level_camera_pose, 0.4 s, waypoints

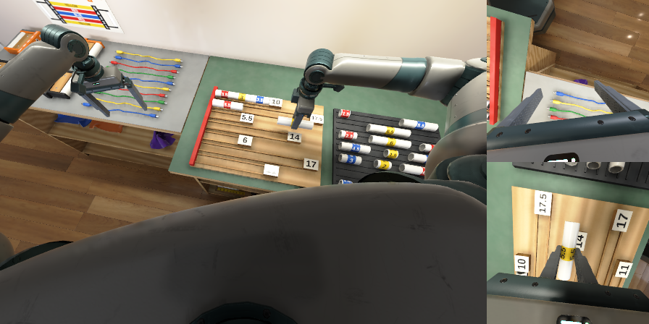R 208 638 434, 0 100 -1, -19 -1 -98, 32. L -445 585 453, 0 100 0, -98 0 -21, 128. Base. Head -12 68. Camera 1532, 0 93 38, 100 0 0
R552660358500600499481499402032 L389646363500600500402500479128 B500500500 E500500

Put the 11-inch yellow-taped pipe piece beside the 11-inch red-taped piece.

R520662384500600500481500402022 E501500
